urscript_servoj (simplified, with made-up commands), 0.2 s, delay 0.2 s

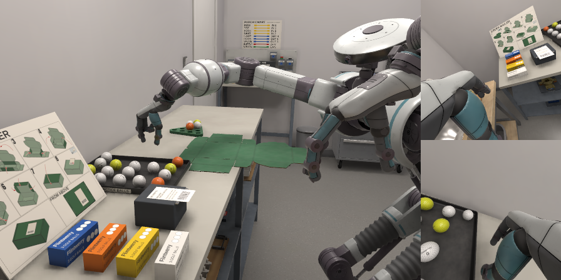R joints 143 51 -105 98 64 -86 90, 849 -345 94, 0 1 -100, 72 -69 -1, 30, tips 21 23 153, 22 93 155, 9 54 93. L joints 33 81 48 121 88 -100 24, 518 521 277, 0 0 -100, -100 0 0, 119, tips 21 14 152, 30 -130 154, 6 -130 154. Torso joints 287. Base. Camera 862 1070 494, -17 -95 -28, -98 18 1
right: servoj([2.5017, 0.8987, -1.8388, 1.7018, 1.1137, -1.5087, 1.5746])
right: rq_move(192)
right: set_thumb([0.021, 0.023, 0.153])
right: set_index([0.022, 0.093, 0.155])
right: set_middle([0.009, 0.054, 0.093])
left: servoj([0.5785, 1.4086, 0.8300, 2.1103, 1.5295, -1.7488, 0.4226])
left: rq_move(0)
left: set_thumb([0.021, 0.014, 0.152])
left: set_index([0.030, -0.130, 0.154])
left: set_middle([0.006, -0.130, 0.154])
set_torso([0.287])
set_base([0.000, 0.000, 0.0000])

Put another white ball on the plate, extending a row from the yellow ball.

right: servoj([2.4624, 0.6957, -1.8299, 1.5689, 1.1324, -1.5332, 1.6725])
right: rq_move(191)
right: set_index([0.021, 0.092, 0.154])
left: servoj([0.5802, 1.4091, 0.8314, 2.1095, 1.5316, -1.7486, 0.4233])
set_torso([0.286])
